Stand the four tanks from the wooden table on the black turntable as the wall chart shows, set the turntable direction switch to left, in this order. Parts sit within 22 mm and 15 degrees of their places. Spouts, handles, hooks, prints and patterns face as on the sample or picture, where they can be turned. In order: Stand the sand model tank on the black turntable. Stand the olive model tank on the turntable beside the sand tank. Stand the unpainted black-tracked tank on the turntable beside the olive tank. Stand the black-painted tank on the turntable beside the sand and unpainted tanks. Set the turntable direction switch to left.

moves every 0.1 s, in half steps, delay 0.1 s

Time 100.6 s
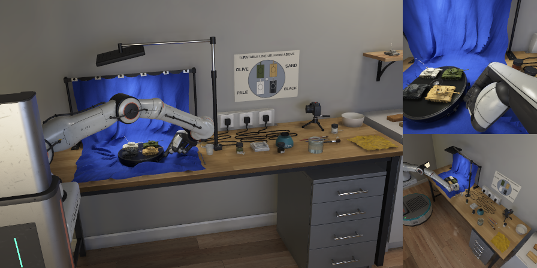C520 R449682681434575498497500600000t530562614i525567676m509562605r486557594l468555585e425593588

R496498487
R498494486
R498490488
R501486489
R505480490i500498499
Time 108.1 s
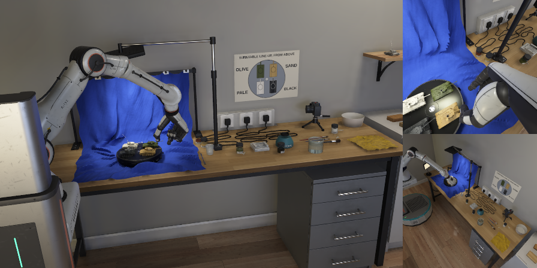C520 R447661678447584508565534568053t524518677i521624682m509562606r486557594l469555585e401548579

Rt499480497i500517495
Rt499492498
Rl501500500
hold
R497500497t500509501i500498500
R492508494t500512501i500492500
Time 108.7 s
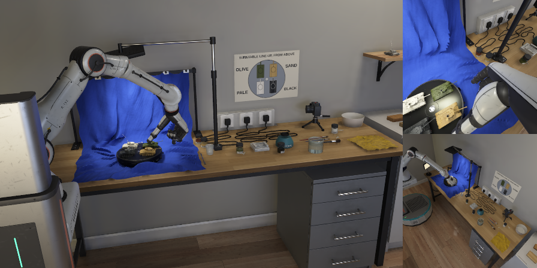C520 R447661678447584508565534568096t521485675i521642678m509562606r486557594l470556585e401548579

R489512493t500512501i500492500
R487514494t500512500i500494498
R487512494t500513500i500492499
R487514492t500512500i500490500
R487512494t500512500i500487500
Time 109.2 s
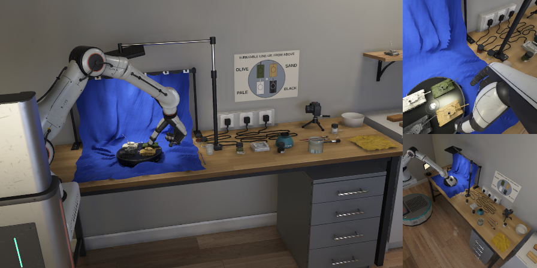C520 R444665676447584508565534568067t521507677i522628678m509562606r486557594l470556585e400548579

R489514493t500501500i500499500
R489514493t500504500i500496500m500500498r500500499l500500499
R487514492t500502500i500496500m500499500r500500501l501500500
R487512494t500504500i500495500m500500501l500500501
R489514493t500501500i500499500m500500501r500500501l500500501
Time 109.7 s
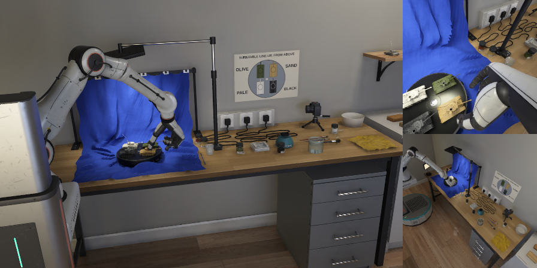C520 R441669675447585508565534568053t521515677i522617678m509561605r486557594l470556584e400548579

R489514493t500506500i500495500m500500499r500500498l500500499
R487514492t500502500i500498500m500500499r500500499l501500500
R489510493t500504500i500495500l501500499
Rt500499500i500501500m500500501r500500501l500500501
R497498499
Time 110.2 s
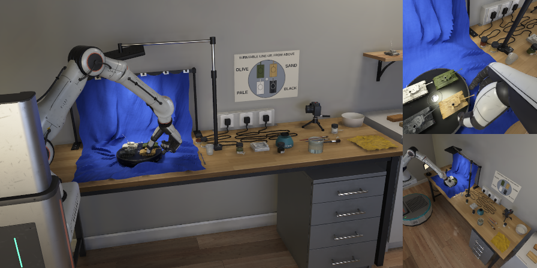C520 R439673673447585508565534568047t521519677i522613678m509562605r486557593l470555584e399548579

Ri500502500
hold
hold
R499502498505502503500
R501508496508504506500
R500512494510504505500
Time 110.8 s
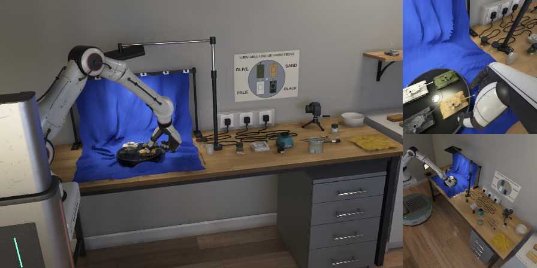C520 R439673673447584509565534568049t522518677i521615678m509562606r486557594l469555585e400548579

R501510496509504503500
R499510498507504502500
R499512498
R499514498
R499514498
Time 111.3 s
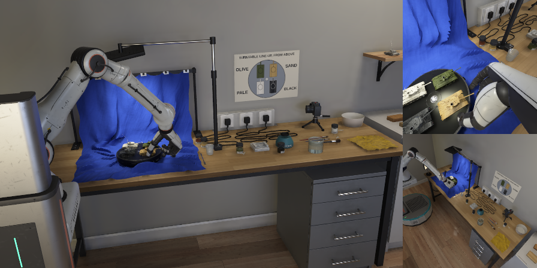C520 R439677673444581516566532568051t523516677i521615678m509562606r486557594l470555585e402550579

Rt498504500
Rt497507500
Rt495509500
Rt495510500
Rt496506500i500498500
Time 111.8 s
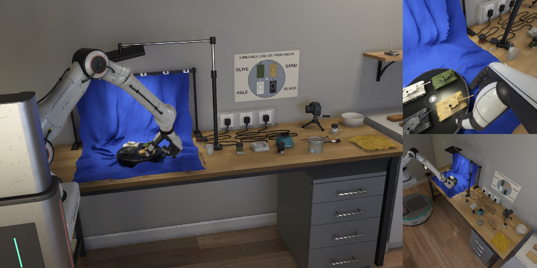C520 R439678673443581516566533568054t524513677i521615678m509562606r486557594l469555585e403550579

R496508499501500497500t497506500
R495508497500502500500i500496500
R496508495500504500500t497505500
R497506497500504500500t497508500i500497500
R497506497499504498500t497502500i500499500
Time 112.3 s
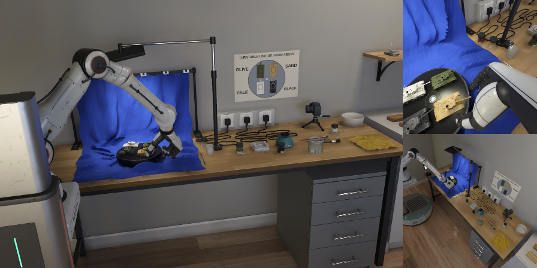C520 R439678672442580516567535566052t525513677i522611678m509562606r486557594l470555585e403550579

R497504497499504498500t497511499i500490499m500500498r500501498l501500498
R496504495498504501500t498521498i502481497m500499495r500500496l501500496
R496504495498506501500t499528497i503475495r500500496
R496506495498506501500t499522498i502483497m500500495r500500496l501501496
R494510494498506501500t498520498i501486498m500500495r500500496l501501496
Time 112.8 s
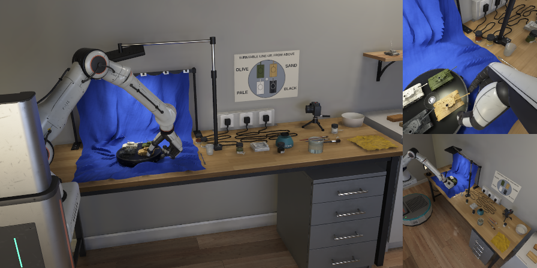C520 R440677672441579517569538562033t525524676i523597676m509561601r486557590l470556581e402550579

Rt497511499i500491499m500500496r500500496
Rt495503500i499498500m500500496r500501496l500501497
Ri499501501m500501497l500501497
Rm500502498r499502498
Ri500502501m500502499r499502498
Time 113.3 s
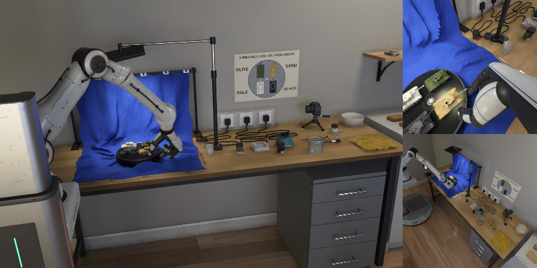C520 R440677671441579517570540560027t527528676i522591676m509561594r487558584l470557576e402550579

R491510499t495503500i500503501
R491506499508502491500t495501500i500507501m500500503r500500502l501500502
R489500499513506483500t494497500i499514502l501497504
R491498499515508481500t495496500i499517501m500497507r500498509l501498508
R491496499513508481500i499512501m500498507l500499506
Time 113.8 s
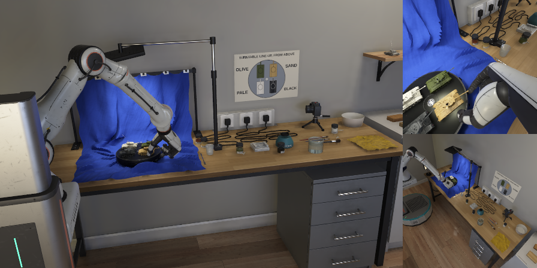C520 R439676672448582525575530559041t524521677i521604678m509562597r486558588l470555580e399546577

R493496498512506484500t497501500i500506500m500500508r500499506l500501504
R496498499510506486500t496504500i500502500l500500502
R497502499t496503500i500503500
R496504499503502495500t496505499
hold
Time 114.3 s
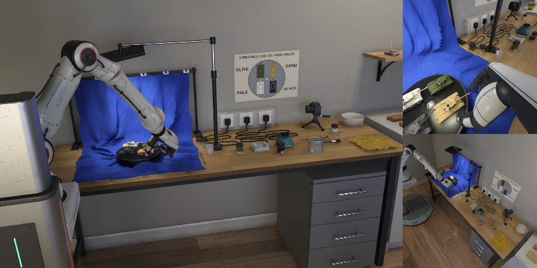C520 R439675671455584532579520558049t523517677i521612678m509562605r486557594l470555584e396543575

Rt496507499
R499504503
Rt495507500
hold
Rt495507500
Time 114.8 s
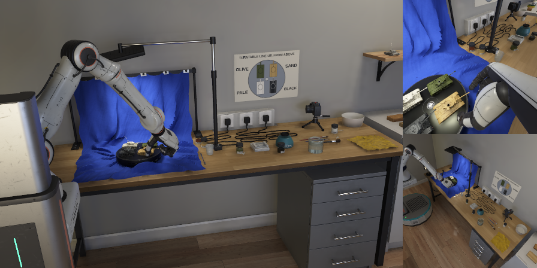C520 R439675671456584532579520557047t522519677i521613678m509562605r486557594l470555584e396543575

R500502500
R503484497
R513460489t495502499i500503500
R533436479t499492500i500508500
R551424469t503483500i500513500
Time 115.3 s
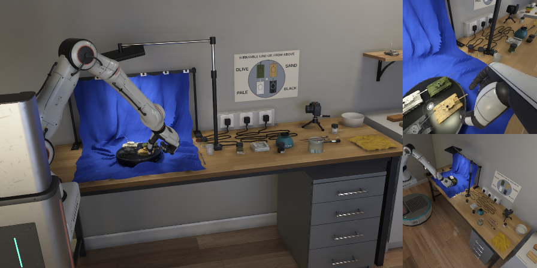C520 R441670670457584532580519557043t517524676i521614678m509562605r486557594l470555585e395541573

R558428464t503479501i500516500
R554436466t502480500i500516500
R540452474t501488500
R525468481t501497500i500502500
R511482490t500496500i500503500
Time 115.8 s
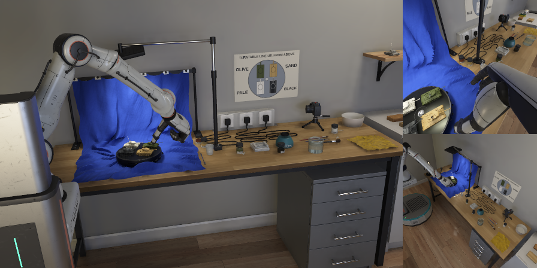C520 R454653662457584533580518557081t521497677i521637678m509562605r486557594l470555585e394536564

Rt500491499i500507499
R498500501t500488498i500511498
Ri501508498
hold
hold
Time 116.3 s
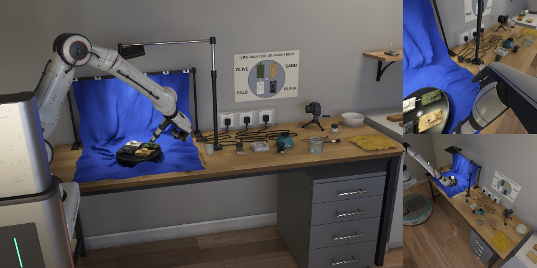C520 R456652661457584533580518558097t521485675i521646677m509562605r486557594l470555585e394536563

hold
hold
hold
hold
hold
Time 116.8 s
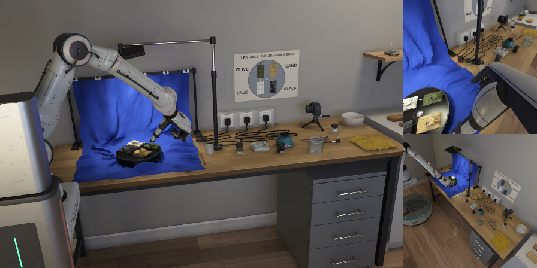C520 R456652662457584533580518558097t521485675i522644678m509562605r486557594l470555585e394536563

hold
hold
hold
hold
hold
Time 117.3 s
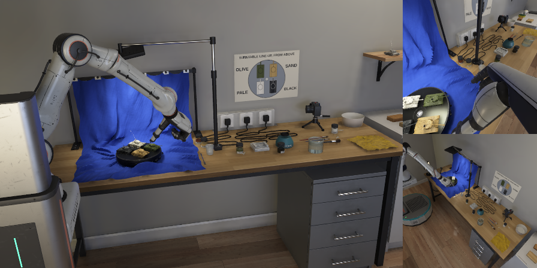C520 R456652662457584533580518558097t521485675i522644678m509562605r486557594l470555585e394536563

hold
hold
hold
hold
hold
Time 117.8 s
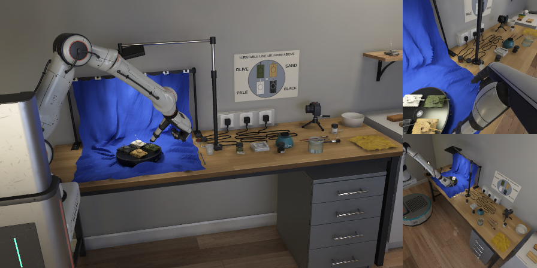C520 R456652662457584533580518558097t521485675i522644678m509562605r486557594l470555585e394536563

hold
hold
hold
hold
hold
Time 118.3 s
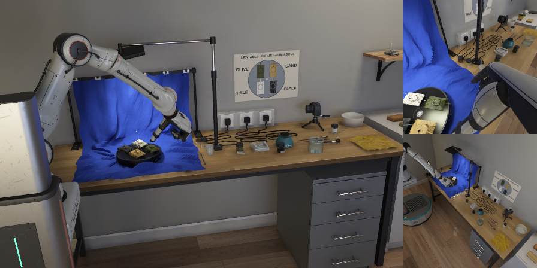C520 R456652662457584533580518558097t521485675i522644678m509562605r486557594l470555585e394536563

hold
hold
hold
hold
hold
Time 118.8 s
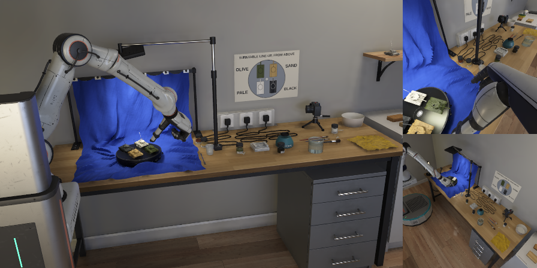C520 R456652662457584533580518558097t521485675i522644678m509562605r486557594l470555585e394536563

hold
hold
hold
hold
hold
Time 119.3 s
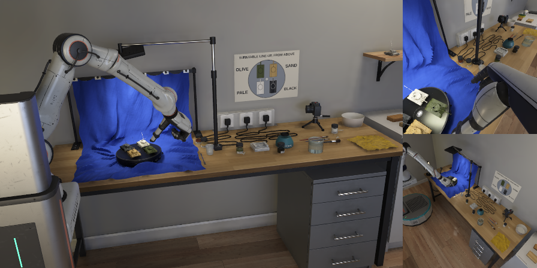C520 R456652662457584533580518558097t521485675i522644678m509562605r486557594l470555585e394536563

hold
hold
hold
hold
hold
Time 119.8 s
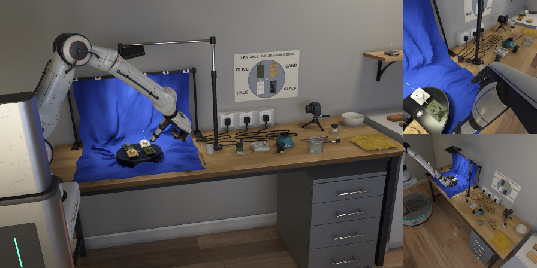C520 R456652662457584533580518558097t521485675i522644678m509562605r486557594l470555585e394536563

hold
hold
hold
hold
hold
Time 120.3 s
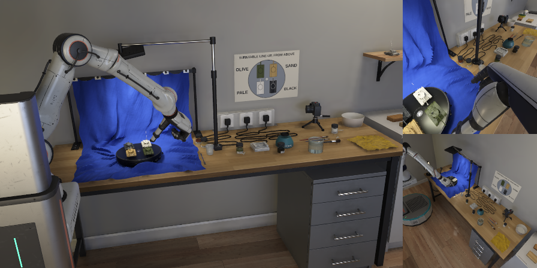C520 R456652662457584533580518558097t521485675i522644678m509562605r486557594l470555585e394536563

hold
hold
hold
hold
hold
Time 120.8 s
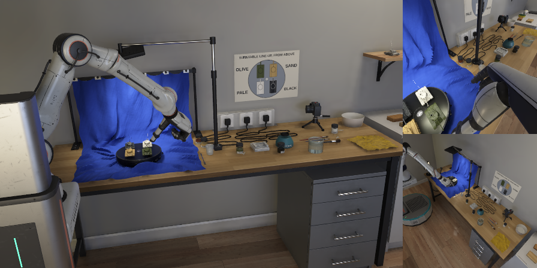C520 R456652662457584533580518558097t521485675i522644678m509562605r486557594l470555585e394536563

done
